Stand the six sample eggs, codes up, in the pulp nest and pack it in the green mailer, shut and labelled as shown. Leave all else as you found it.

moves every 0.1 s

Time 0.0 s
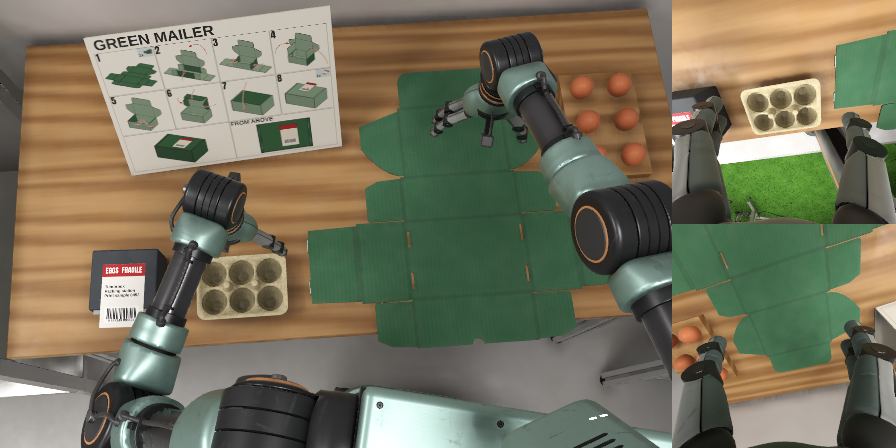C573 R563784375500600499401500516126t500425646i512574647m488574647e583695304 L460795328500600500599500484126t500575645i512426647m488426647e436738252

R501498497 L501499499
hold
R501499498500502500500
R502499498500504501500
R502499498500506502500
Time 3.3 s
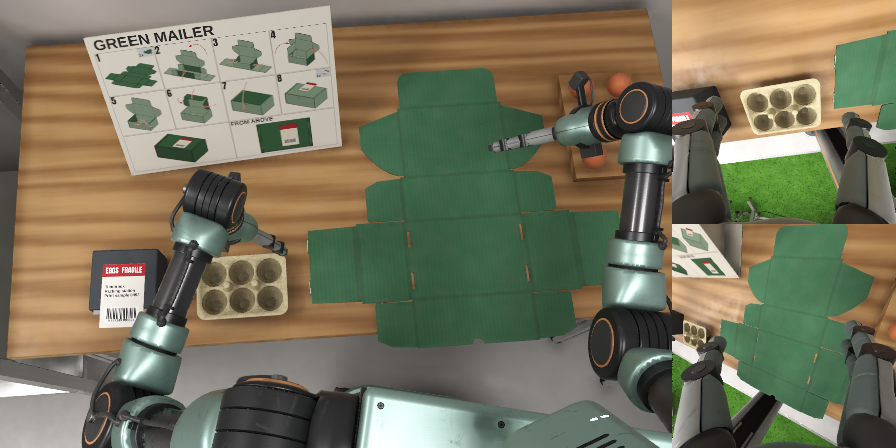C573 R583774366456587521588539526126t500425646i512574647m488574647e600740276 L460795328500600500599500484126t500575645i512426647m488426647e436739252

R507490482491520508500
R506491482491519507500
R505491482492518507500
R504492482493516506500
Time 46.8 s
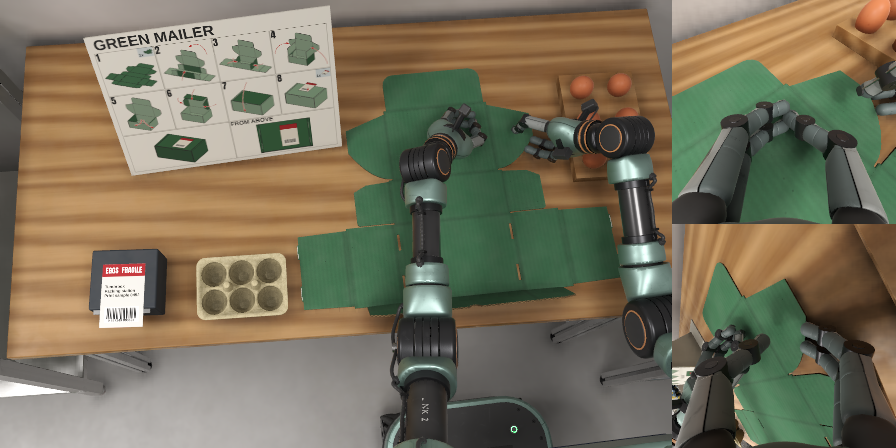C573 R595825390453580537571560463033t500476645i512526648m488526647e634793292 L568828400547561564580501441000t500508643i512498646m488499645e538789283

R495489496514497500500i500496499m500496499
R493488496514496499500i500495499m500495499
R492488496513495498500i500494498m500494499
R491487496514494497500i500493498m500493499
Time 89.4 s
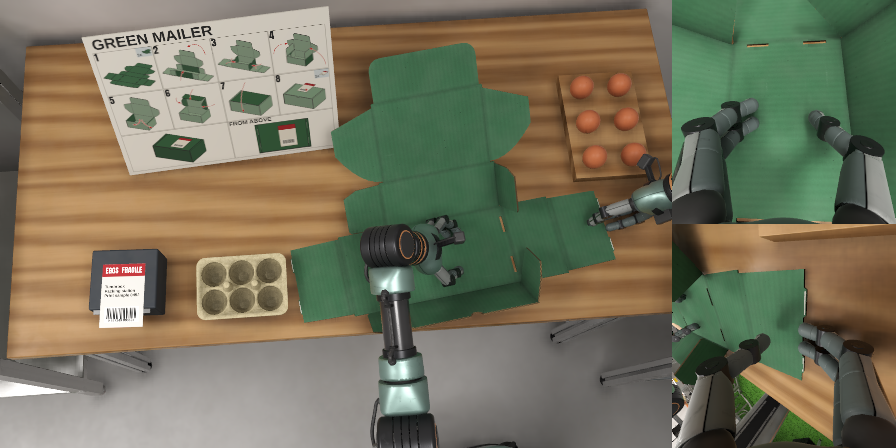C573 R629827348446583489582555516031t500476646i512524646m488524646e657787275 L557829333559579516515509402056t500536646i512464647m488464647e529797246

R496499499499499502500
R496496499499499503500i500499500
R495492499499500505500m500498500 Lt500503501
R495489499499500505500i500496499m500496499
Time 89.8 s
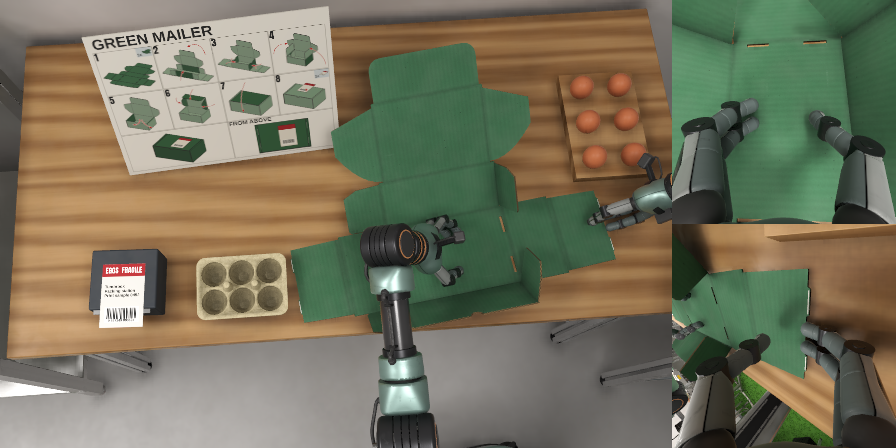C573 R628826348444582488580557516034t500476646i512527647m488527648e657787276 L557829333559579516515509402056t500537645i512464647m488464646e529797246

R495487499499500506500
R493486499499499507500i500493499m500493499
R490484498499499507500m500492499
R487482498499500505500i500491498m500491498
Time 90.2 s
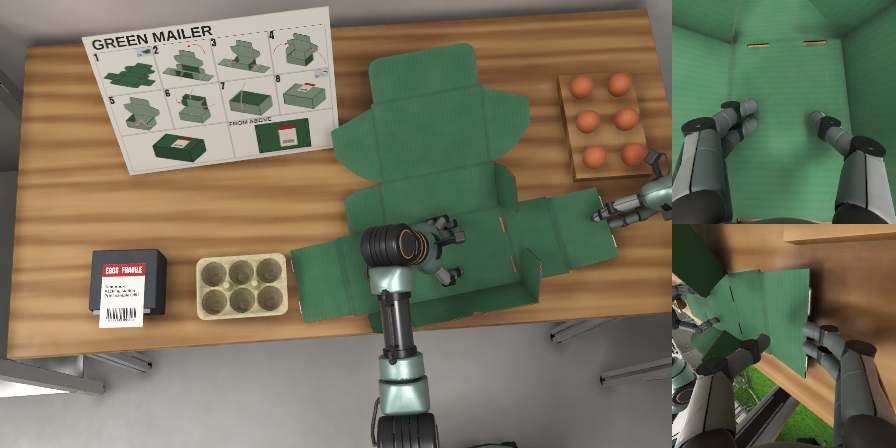C573 R628820347438578488576563515035t500476646i512528648m488528648e658785276 L557829333559579516515509402056t500537645i512464647m488464646e529797246

R484482497499500505500i500490498m500489498
R481483496499499505500i500489498m500489498
R478485496499499505500i500490498m500489498
R478488496i500492499
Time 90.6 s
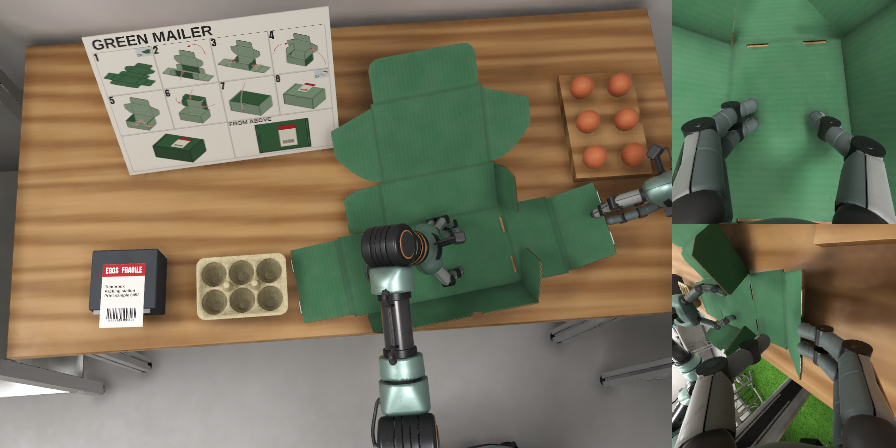C573 R624812347435575487574566515027t500476646i512520645m488520645e658785277 L557829333558579516515510402056t500537645i512464647m488464647e529797246

R483495497499500504500
R492501499t500497500i500504501m500503501
R508507502499500501500i500508502m500507502
R521512505500500498500t500498500i500510503m500509503
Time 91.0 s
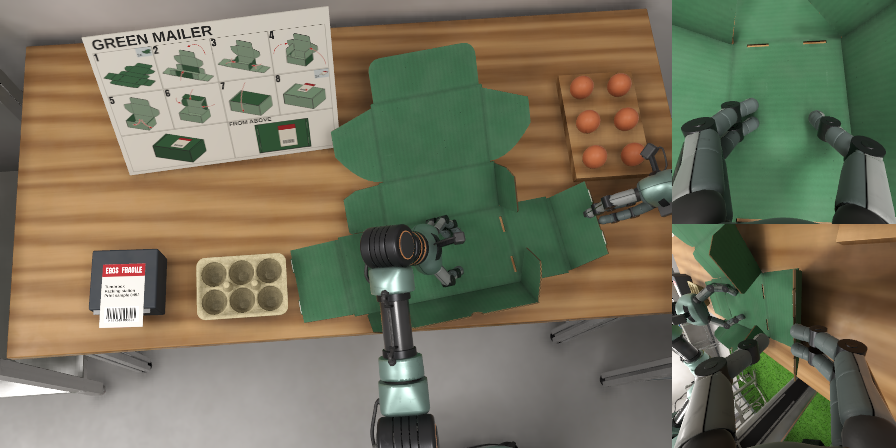C573 R622810346434574487572568514025t500474646i512516644m488516644e657785277 L557829333559579517515510402056t500537645i512464647m488464647e529797246

R523521505501499495500t500495500i500515503m500515503
R518528504501499493500t500498499i500509501m500509501
R508530501501500492500t500492500i500511500m500511500
R499526500502500492500t500494500i500506500
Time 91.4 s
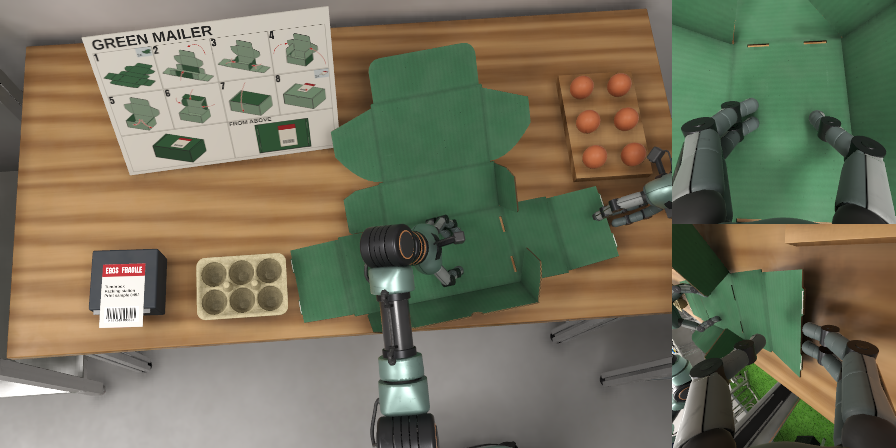C573 R629821348440579487578561516042t500470645i512530647m488529647e658784277 L557829333559579517515509402056t500537645i512464647m488464646e529797246

R497517499
R498507500
hold
hold
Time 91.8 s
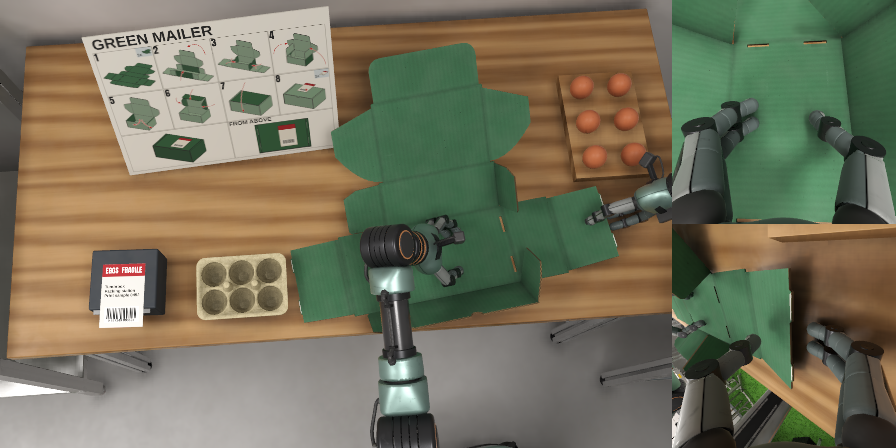C573 R629825348444582488580557517051t500465646i512533647m488534647e657786276 L557829333559579517515510402056t500537645i512464647m488464646e529797246

R482499497t500496500i500504500m500504500
R467497493500501501500
R466492493498500506500t500493500i500507500m500506500
R476486495497500513500t500497500i500504500m500503500 Lt500502502
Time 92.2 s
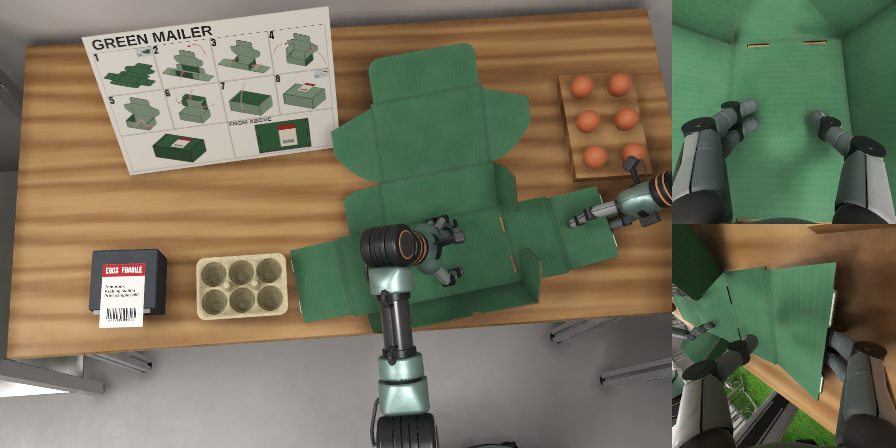C573 R619824345441580488578560516059t500461646i512537647m488538647e653790274 L557829333559579517515510402056t500537645i512464647m488464646e529797246

R481480497496500517500t500493500i500508500m500507500
R482476496496500519500t500496500i500504500m500504500
R483472496496500519500t500493500i500506500m500507500
R484471495496500519500i500504500m500505500
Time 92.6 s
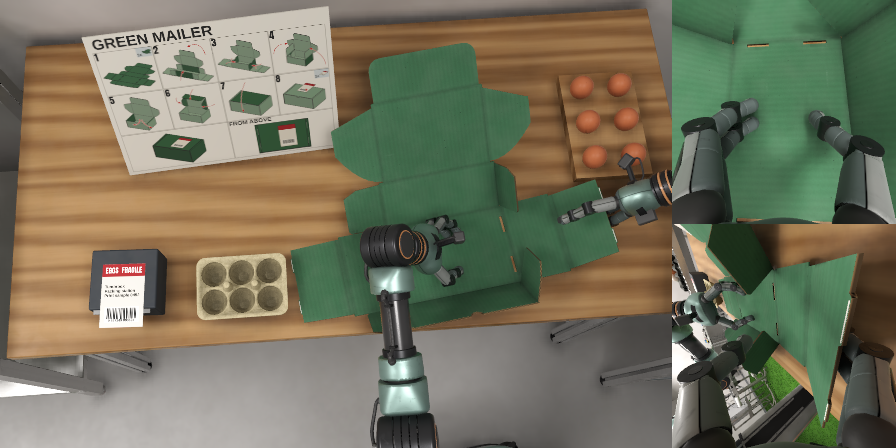C573 R611814344423562484561578512072t500455646i512545647m488545647e655789275 L557829333559579516515509402056t500537646i512464647m488464646e529797246

R483471494496500520500i500503500m500504500
R482472494496500520500 Lt500503501
R479474494496500520500
R476475493496500519500i500499500
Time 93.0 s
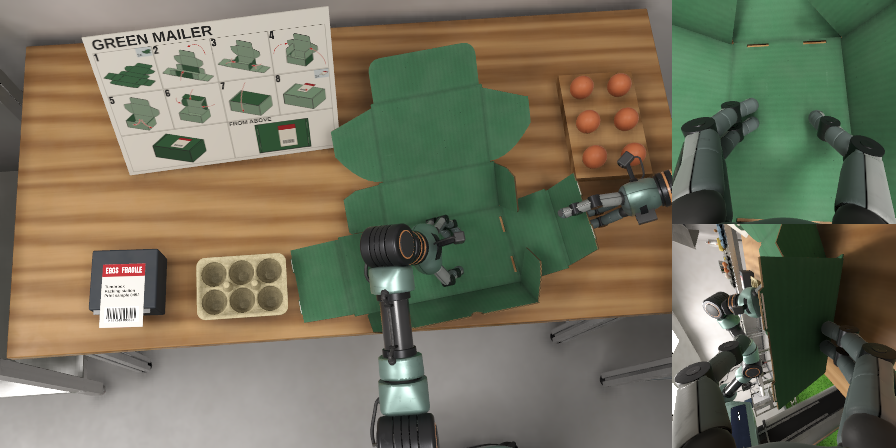C573 R605803342411541482540591508080t500452646i512549647m488549646e655790274 L557829333559579516515509402056t500537646i512464647m488464646e529797246

R474480492496500518500m500499500
R474486492496500517500
R475493492497500514500i500498500m500498500
R478500494498500510500t500503500i500496500m500496500
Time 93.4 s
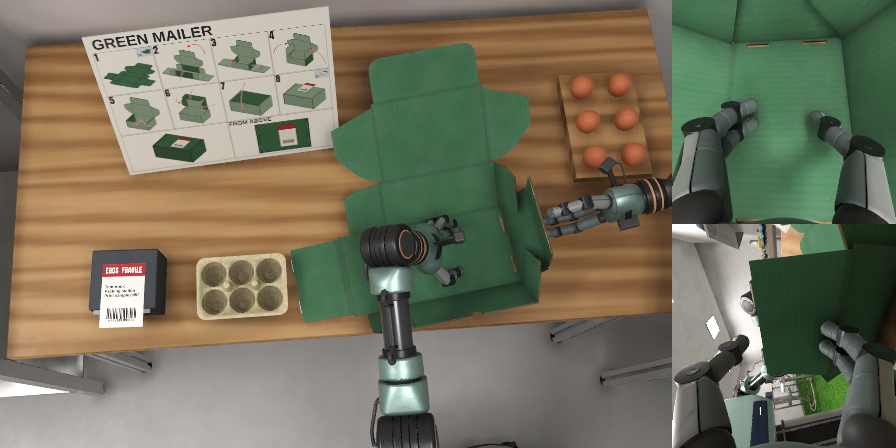C573 R593794338403515480515599503079t500452646i512548647m488548646e652794271 L557829333559579516515509402056t500537646i512464647m488464646e529797246

R486511496i500497500m500497500
R494519498t500512499i500491500m500491500
R499515500t500522497i500485499m500484499
Rt500524496i500482498m500482498
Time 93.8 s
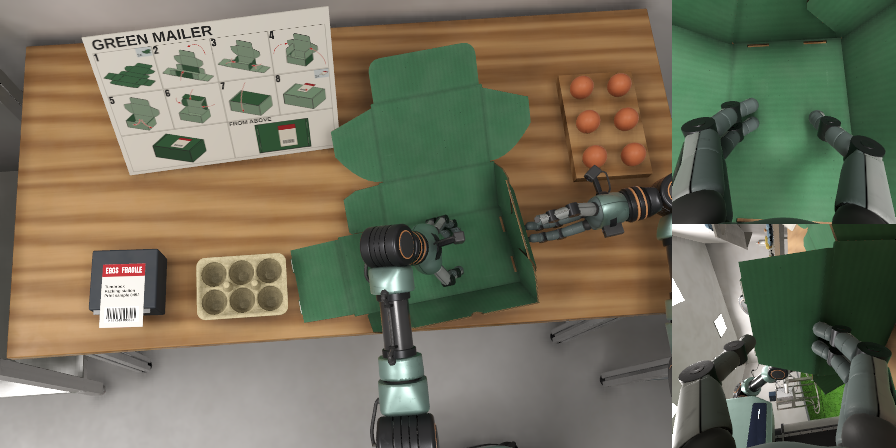C573 R590799337403511480510599502057t500463645i512538646m488538646e650796269 L557829333559579517515509402056t500537646i512464647m488464646e529797246

Rt500491500i500507500m500507500
R501497501t500488502i500507501m500507501
R509489503500500497500t500480502i500520501m500517501
R518483506501500494500t500489501i500517500m500512500
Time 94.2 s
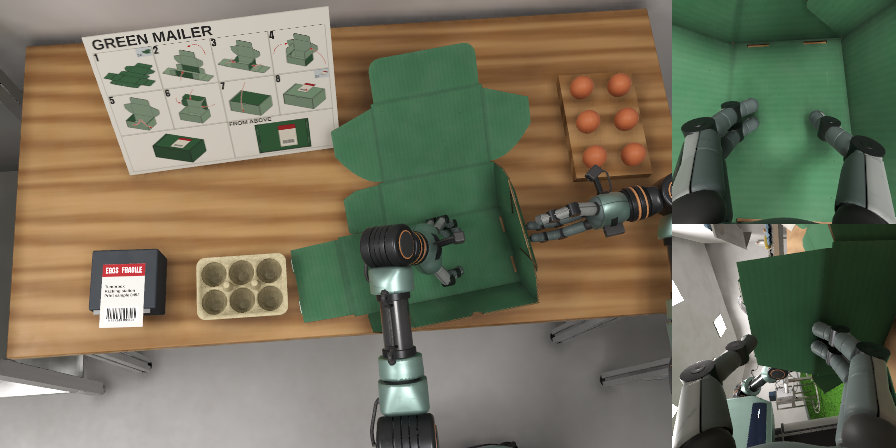C573 R591798337403512480512599502065t500459645i512542647m488541647e650796270 L557829333559579517515509402056t500537646i512464647m488464646e529797246

R523490508502500490500i500514499
R523505508503500486500i500506500m500502500
R523517508503500483500i500497500
R524520507504500483500t500497499i500497500m500502500
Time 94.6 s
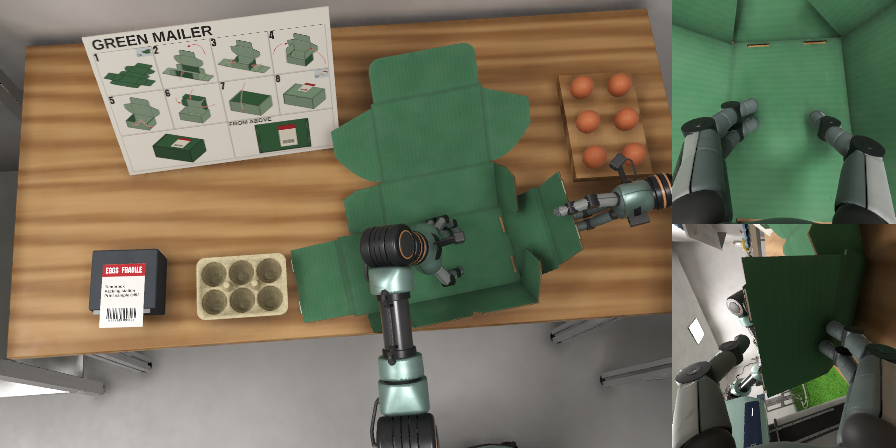C573 R599798340406527481527596505081t500452646i512554646m488548646e655791273 L557829333559579517515509402056t500537646i512464647m488464646e529797246

R526508508503500488500i500497500
R527492509501500495500t500497500
R529482509
R528481508 L502511499
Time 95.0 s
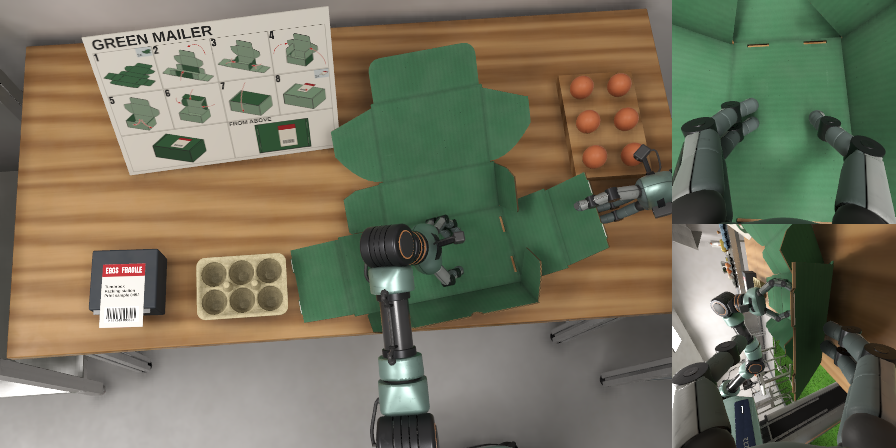C573 R611799344410541482540591508084t500449645i512551646m488550646e659785276 L557829333559579517515509402056t500537646i512464647m488464646e529797246

R525479507 L502502499
R522476505 L501489498t500497501i500504500m500504500
R520474503 L499468498503499498500t500495500i500505500m500505500
R515474500502499499500t500505500i500495500m500495500 L496448497503499495500t500494499m500505500
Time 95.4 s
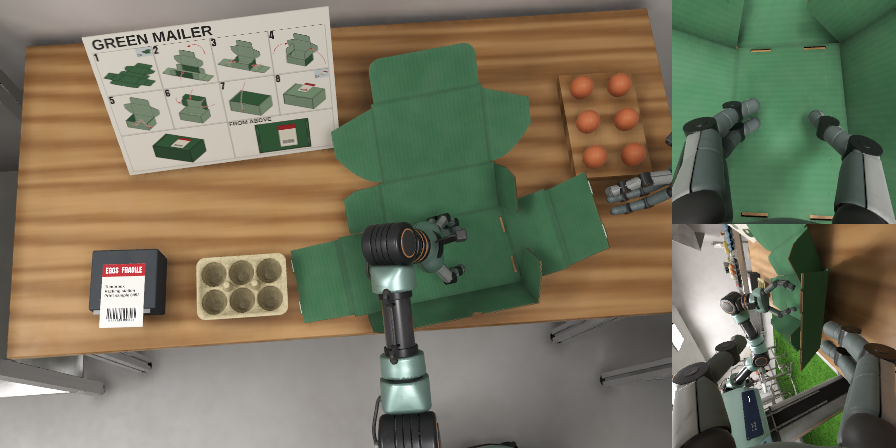C573 R622789347410540482540591508084t500449646i512551646m488550646e663778279 L557824334559579517516510402052t500535646i512467647m488466647e530797246

R491477495511495498500t500513500i500487500m500487500 L488443494503499494500t500495499i500504500
R463482491520490496500 L480447491502499494500t500489497i500509498m500508498
R446489488526487495500i500495500m500495500 L466462485502500494500t500499500i500501500m500501500
R444495488527486495500t500504500i500495500m500496500 L454478480502500493500
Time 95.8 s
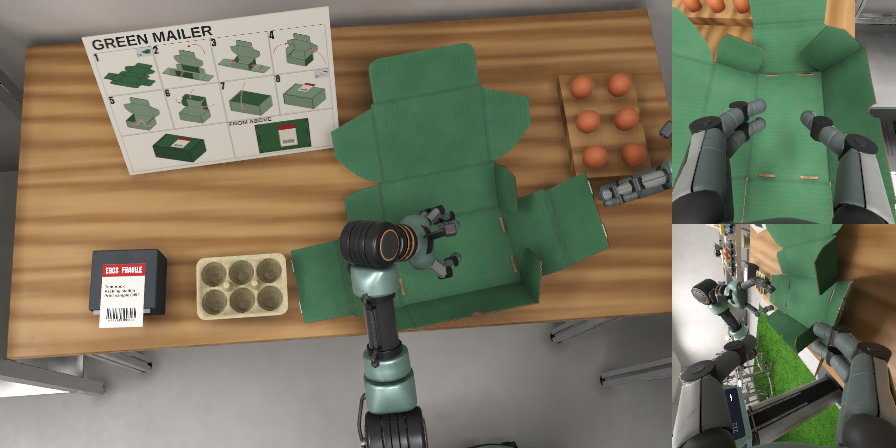C573 R612782345415549482542584534061t500461646i512540646m488539646e658780280 L549803330565573521518512402037t500527644i512473646m488472646e522796247

R446502487526485496500t500501500i500497500 L447491476502501493500t500505501
R448506487525485496500t500510498i500490499m500490499 L447497475502502494500
R449512488525484496500t500504499i500498500m500498500 L448501475502502495500
R449517489525484497500t500499500 L448503473502502495500
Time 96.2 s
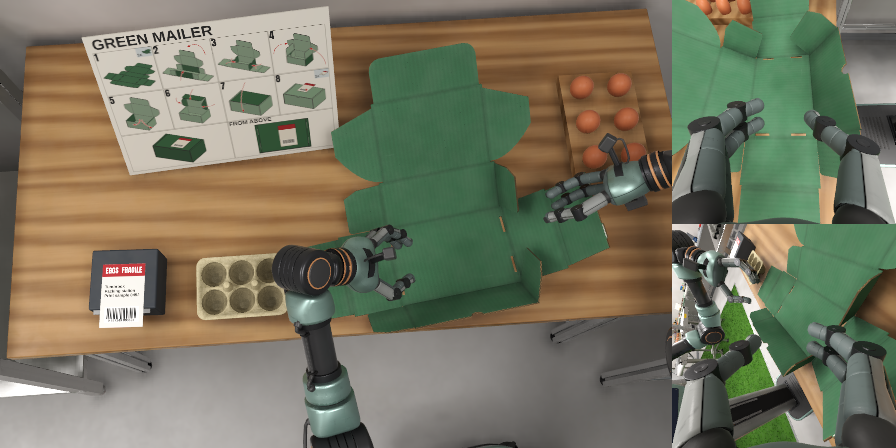C573 R590785340422561485534562570049t500467645i512533646m488533646e643786278 L528800321571567522517514402045t500531645i512470647m488470647e502799239

R451519489524484497500t500496501 L453507469502503495500
R452522488524483496500 L459512463502504495500
R456525489524482496500m500501500 L472521458502505495500
R461528490522483497500 L484526458502505496500
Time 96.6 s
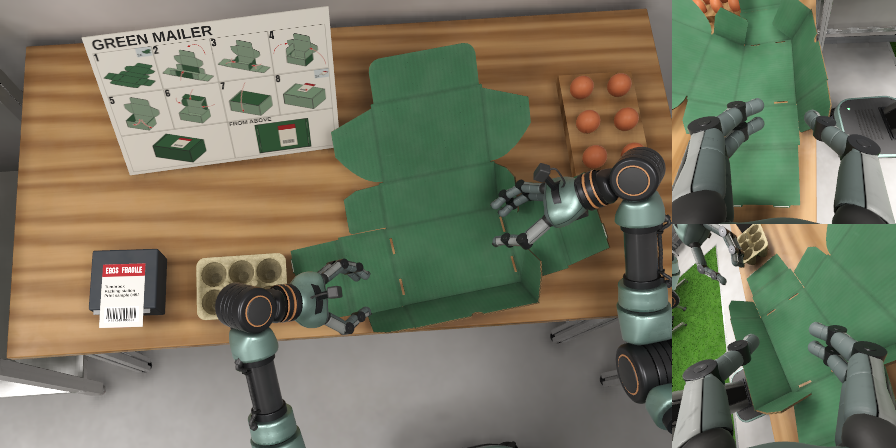C573 R570795336429569489516532593055t500463645i512535646m488535646e626791273 L511806306577561520514516402045t500532645i512470647m488470647e484802223

R477519494514490498500 L494518472
R493507497506496499500
L502499499
R503500500
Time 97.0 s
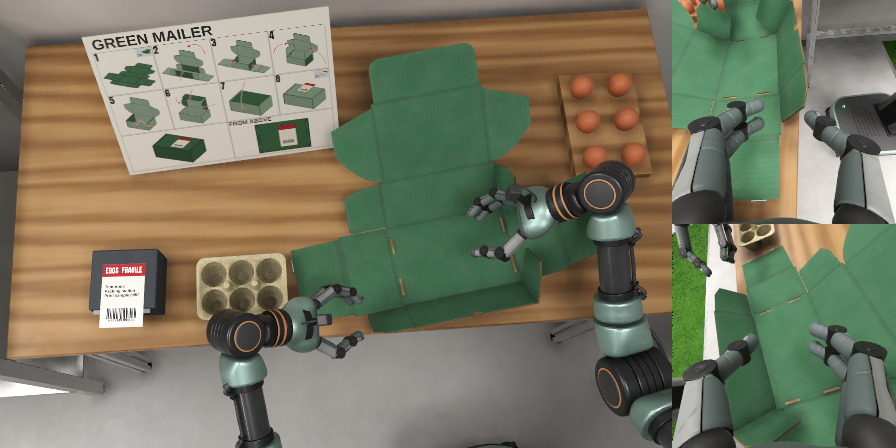C573 R564800335431572491508519598055t500463646i512535646m488536646e621793270 L509810299578559519511516402045t500532645i512470647m488470647e480804215

hold
hold
R501498498
R502498497
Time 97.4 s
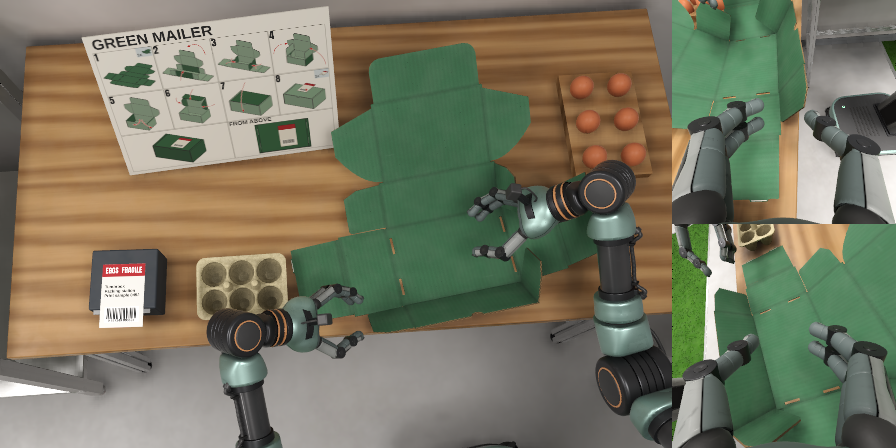C573 R564800335431572491508519598055t500463646i512535646m488536646e621793270 L509810299578559519511516402045t500532645i512470647m488470647e480804215

hold
hold
hold
R493518498509493498500 L509519492501502499500
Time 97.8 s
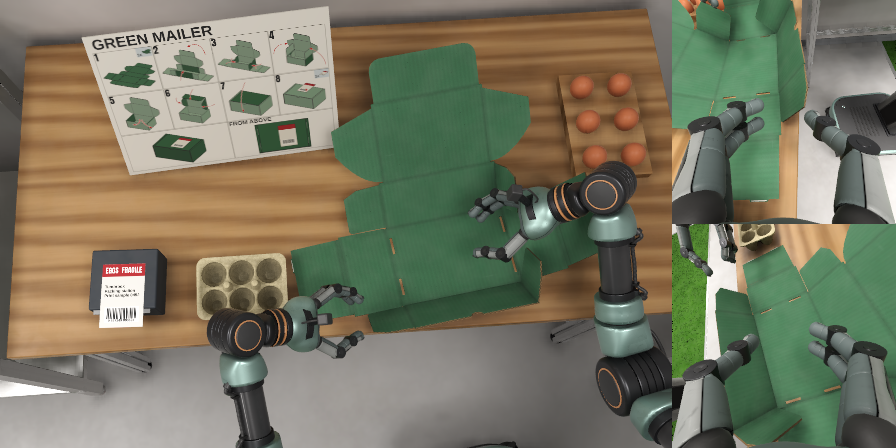C573 R564800334431572491507519598055t500463646i512535646m488536646e621793270 L509811299578559519511516402045t500532645i512470647m488470647e480804215

R486539496518485496500 L516535486501504498500
R484551495522480494500 L514530488501503498500
R489548496521481494500
R495530497513488496500 L501500499
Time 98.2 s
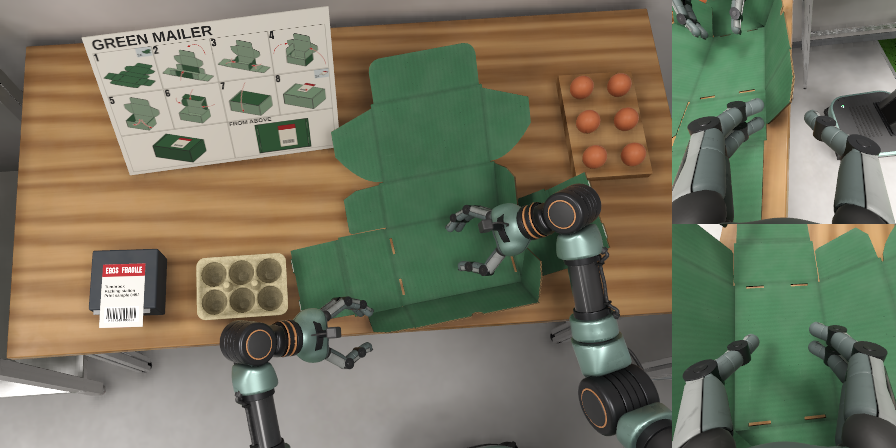C573 R558820333439579496482491598055t500463646i512535646m488536646e615798263 L513820295580557517508517402045t500532645i512470647m488470647e484808211

R499512498
hold
hold
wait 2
L502499499
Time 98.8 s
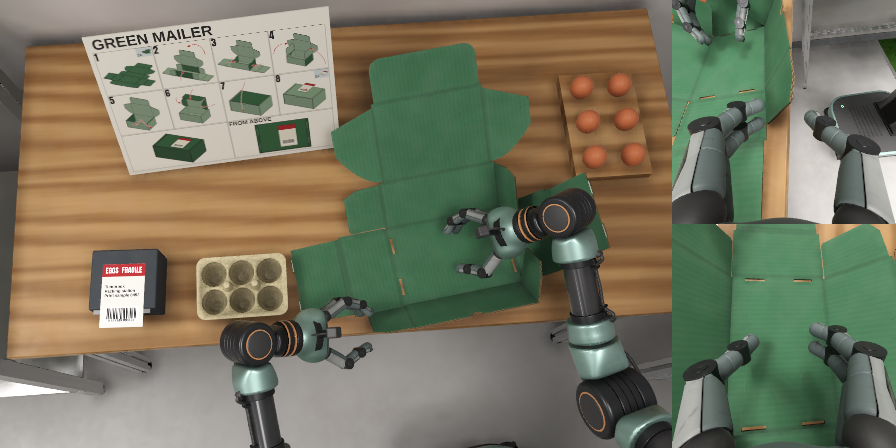C573 R558821333439579496480489597055t500463646i512535646m488536646e614799262 L513821295580558517508517402045t500532645i512470647m488470647e484808211

hold
hold
hold
R501513499
R501525499
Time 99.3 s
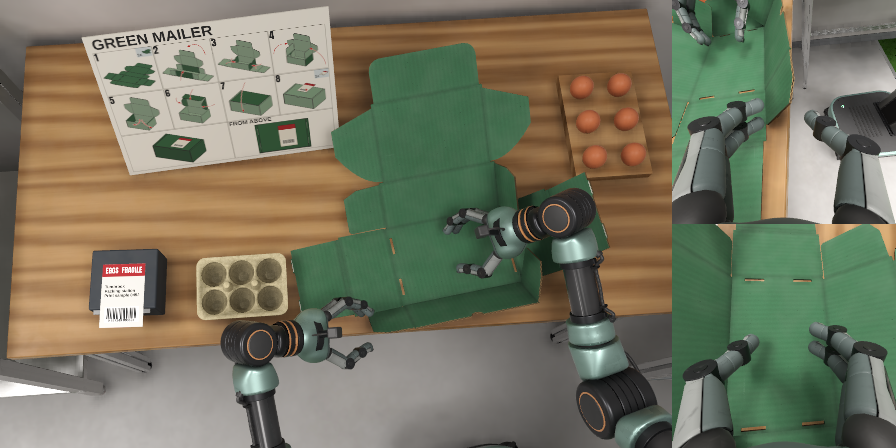C573 R558822333439579497480489597055t500463646i512535646m488536646e614799261 L513821295580558517508517402045t500532645i512470647m488470647e484808211

R501528499
R501520500501500500500 L502500501
R501511500 L507506508
L512514516
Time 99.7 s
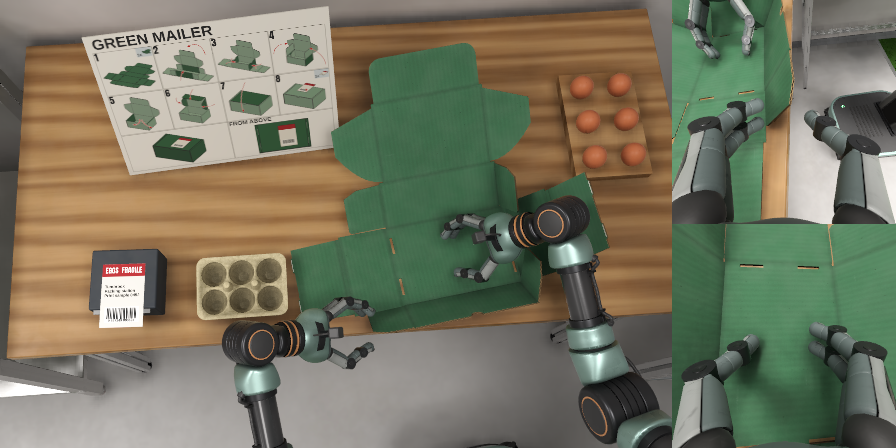C573 R558829333439579496480489597055t500464645i512535646m488536646e615800261 L514821295580558517508518402045t500532645i512470647m488470647e486808212

R502511501 L514518522
Rt500498501 L513517524
L509510535500500500500
L505502544
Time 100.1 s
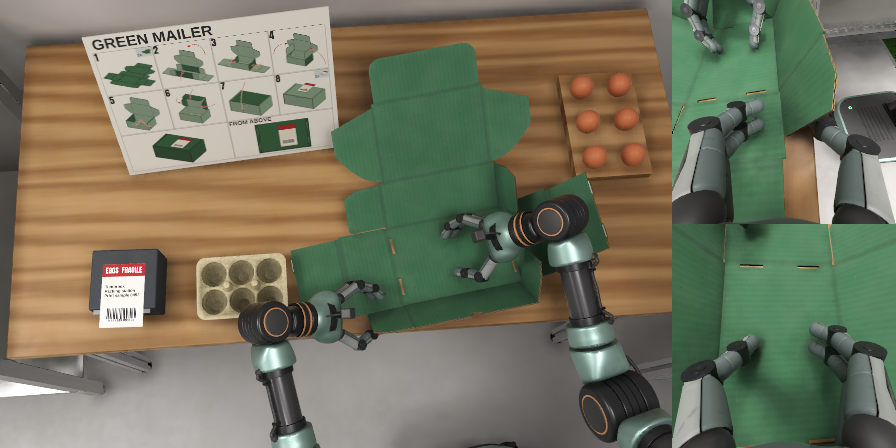C573 R558829333439579496480490597055t500463645i512535646m488536646e615800261 L519828306580557516508517402045t500532645i512470647m488470647e494808222

L507495542
Rt500499502 L511492530
Rt500499502 L516491520501500502500t500498500
Rm500501501 L521491516503502503500
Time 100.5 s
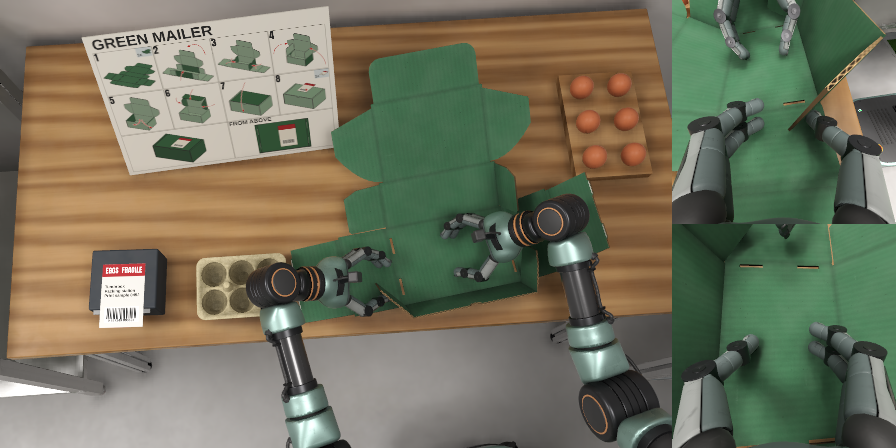C573 R558829333439579495480490597055t500463645i512535646m488535646e615800261 L523825320580558516507518402046t500533646i512470647m488470647e499802235

Rm500501500 L525493513503505504500t500498500
L528495512503508505500
L528498509503511506500
L526500505503512506500t500498500
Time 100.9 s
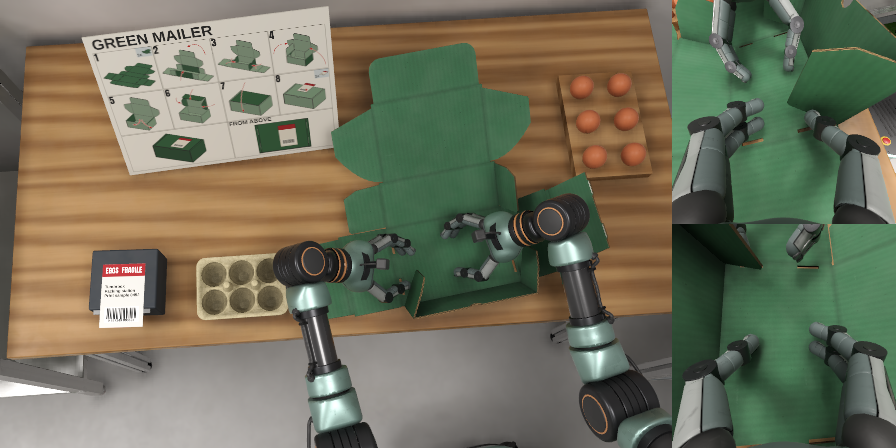C573 R558829333439579495480490598055t500463645i512535646m488536646e615800261 L534824325578562510495522403045t500532646i512470647m488470647e507798242

L524501501503511505500
L522501498503510505500
L518502496502508504500
L514502495501506503500
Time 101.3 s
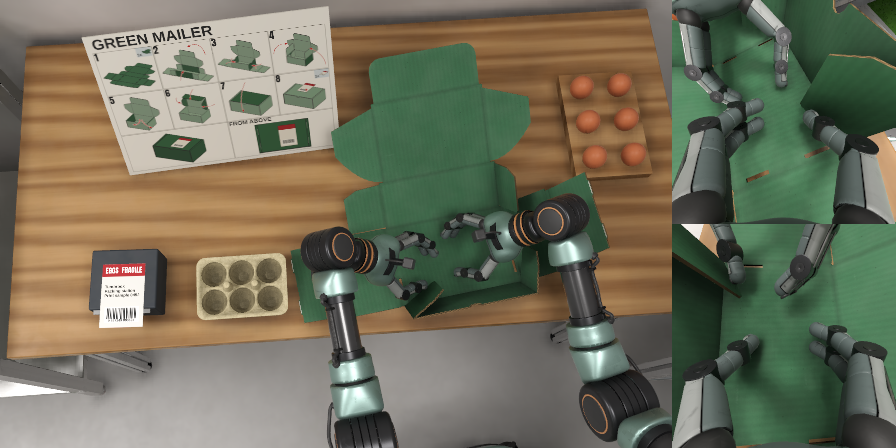C573 R558829333439579495480490598056t500463646i512535646m488536646e615800261 L543824324574567501479525406043t500530646i512470647m488470647e514796246

L508502497t500501500
L500500500499500500500
Rt500498501 L482496509498494498500t500502500
L464491517497487496500
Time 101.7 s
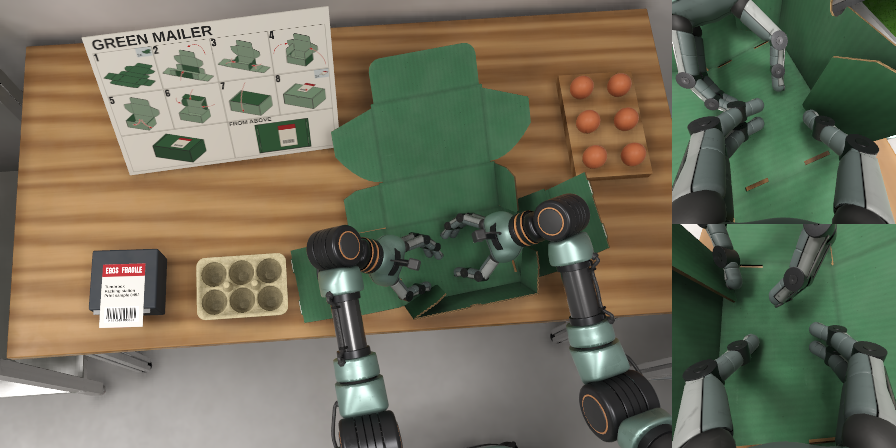C573 R558829333439579495480490598055t500463646i512535646m488536646e615800261 L544824323573568500477525406043t500530645i512470647m488470647e513796247

L455488522496484495500t500502500
R501511499 L455488521496483494500
L463492513496484495500
L472498504496484495500
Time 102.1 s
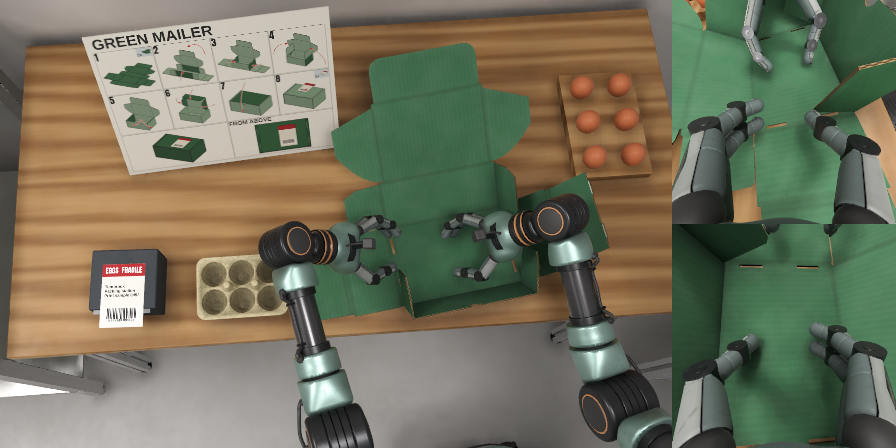C573 R558829333439579495480490598056t500463645i512535646m488536646e615800261 L525820332577562515503520402045t500532645i512470647m488470647e502791248

L476501499496484495500
L477502499497484496500
L477504502497484497500
L478506505496485498500
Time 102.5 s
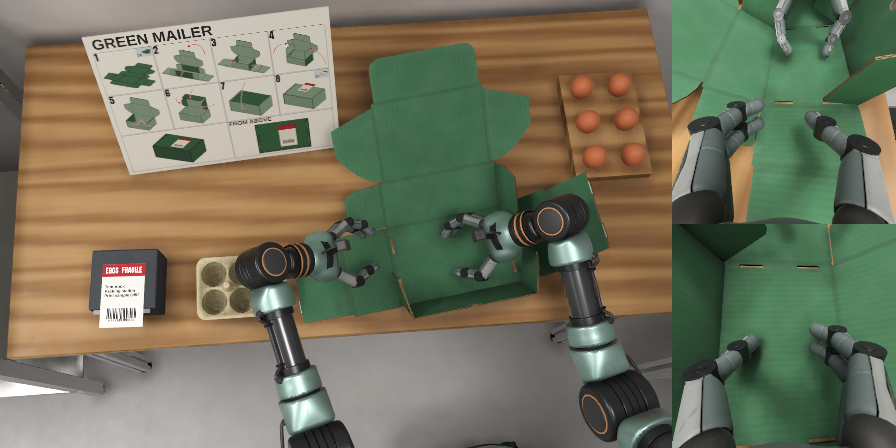C573 R558829333439579495480490597056t500463645i512535646m488536646e615800261 L515821333575559529526514404045t500532645i512470647m488470647e496795241

L477507507496485498500
L479508509496484498500
L482512517495481498500
L487515526494478498500
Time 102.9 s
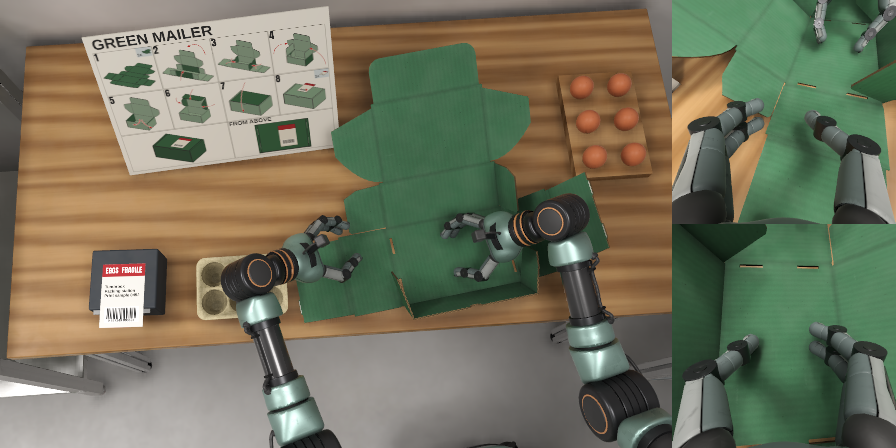C573 R558829333439579495480490597056t500463645i512535646m488536646e615800261 L506823336570559540545508411045t500532645i512470647m488470647e493796238

L498512528494480499500
L510507523495486500500
L522502515497493500500
L529500507499499500500t500497500i500502500m500503500
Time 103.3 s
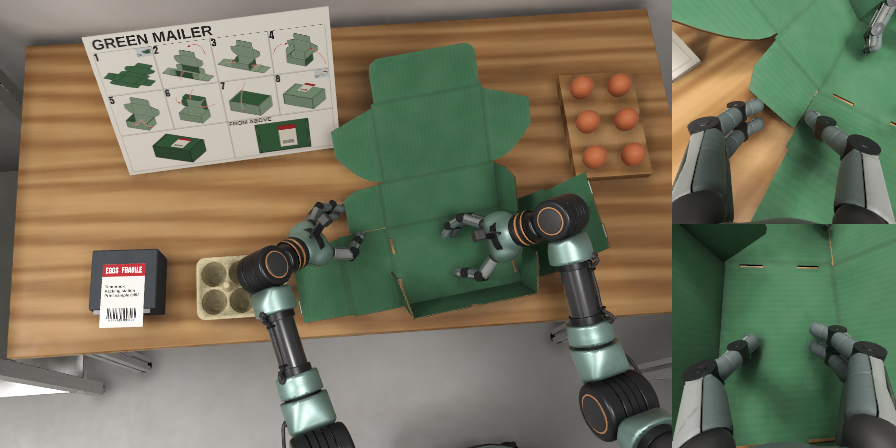C573 R558829333439579495480490597055t500463645i512535646m488536646e615800261 L508828347559562552566500425046t500532645i512468647m488470647e498796241

L524498495502506500500t500494499i500507499m500504499
L518497485504511500500
L512494480504514500500
L511492480504514500500t500498500m500502500
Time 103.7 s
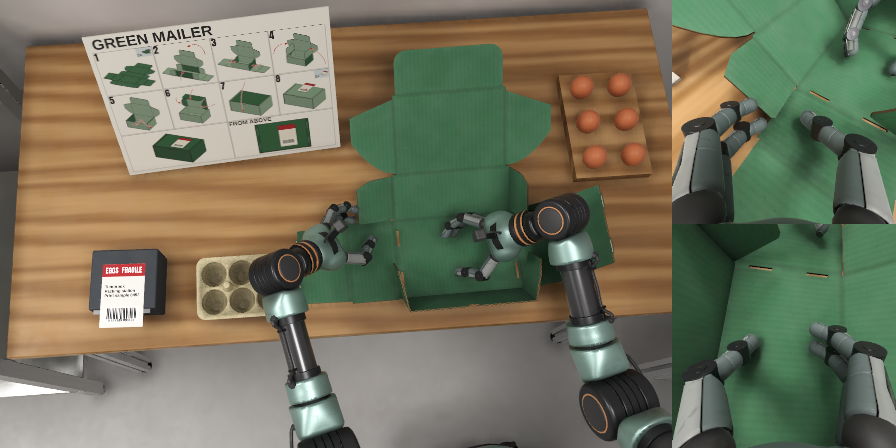C573 R558829333439579495480490597055t500463645i512535646m488536646e615799261 L514826343564560548558504419042t500527645i512463647m488473646e499799239

L514491483503513499500t500498499i500513498m500502500
L517493486501511498500t500497499i500514498m500503500
Rt500497502 L515497492t500497499i500515498
L508499498500504500500t500496499i500510499m500504499
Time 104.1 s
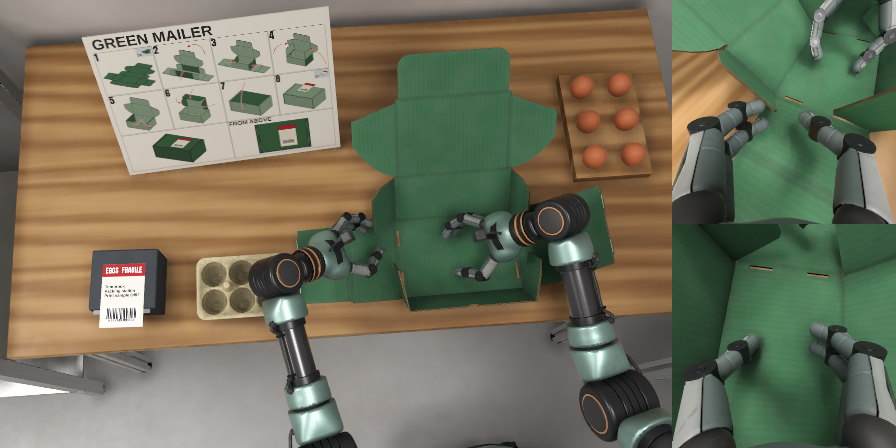C573 R558829333439579495480490597055t500463645i512535646m488536646e615799261 L518823337570557542548506412034t500524644i512472646m488476646e499800238

Lt500495499i500508499m500505499
Lt500494499i500507499m500505499
Lt500494499i500507499m500505499
Lt500494499i500508499m500505499
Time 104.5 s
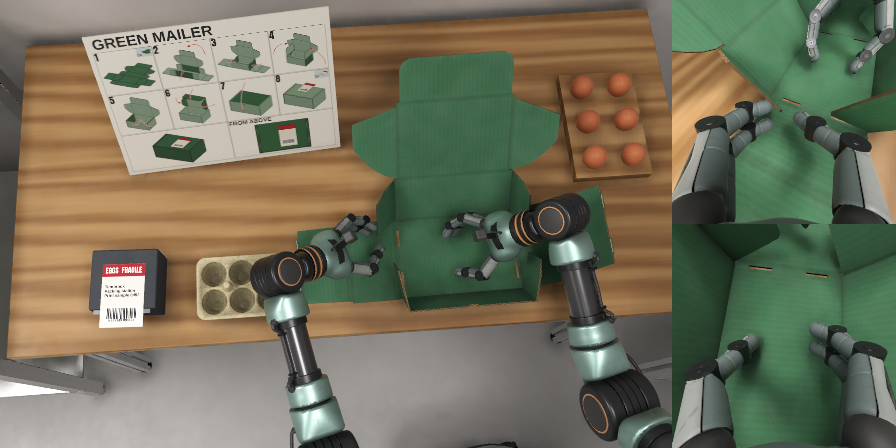C573 R559828333439579495480490597056t500463646i512535646m488536646e615799261 L519822337571557541546506411021t500518643i512480645m488481645e500800238

Rt500497501 L500500501t500494499i500508499m500506499
L499501501t500507503i500497502m500496502
Li500494502
Lt500508503i500493502
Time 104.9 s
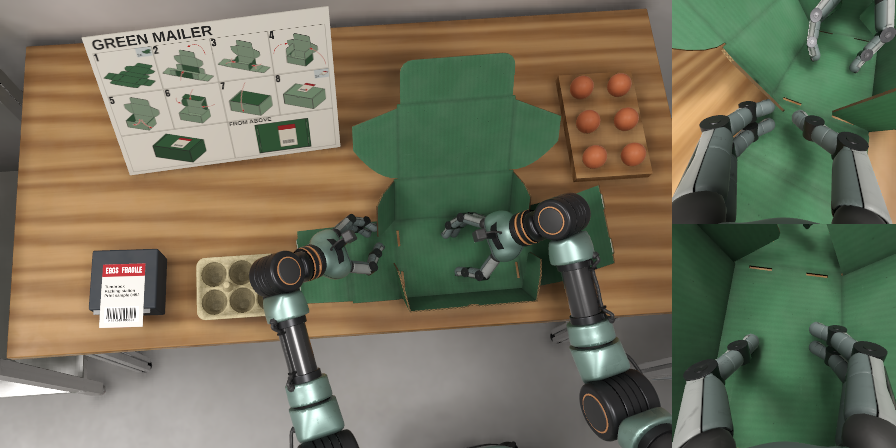C573 R559828333439579495480490597056t500463646i512535646m488536646e615799261 L519823337571557541546506411022t500520644i512480646m488481646e499799238

Li500495501
hold
Rt500497500
Li500500501
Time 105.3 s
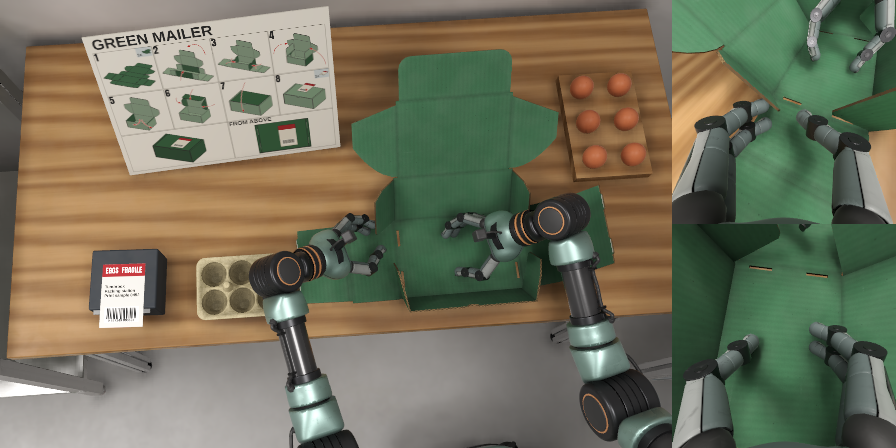C573 R559828333439579495480490597056t500463646i512535646m488536646e615799261 L518823337571557541546506411029t500523646i512476647m488479646e499799238

Li500501500
L504499499500501500500i500502500
L512497498500503500500
L520496498499503500500i500503500
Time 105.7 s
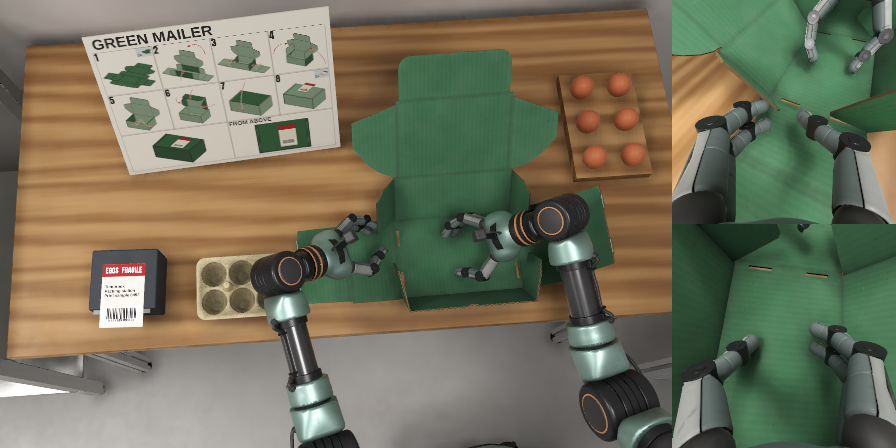C573 R558829333439579495480490597056t500463645i512535646m488536646e615799261 L520822337572557540544506411029t500523646i512476647m488479646e500800238

Rt500497502 L526497500
L527500502500501500500i500503499
L525503506i500503499
L523506508
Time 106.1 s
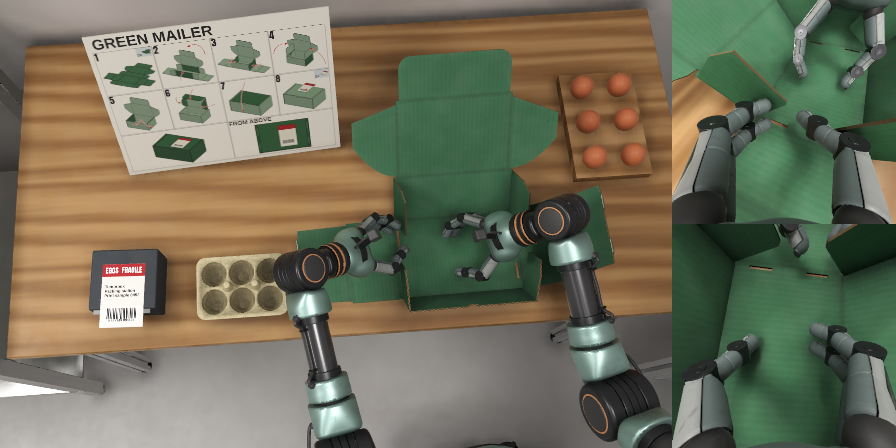C573 R558829333439579495480490597055t500463645i512535646m488536646e615799261 L531822338572557538543506410027t500523646i512478647m488479646e507801239

L519507510500499500500
L517507511500497500500
L513506510500496500500
L507503505
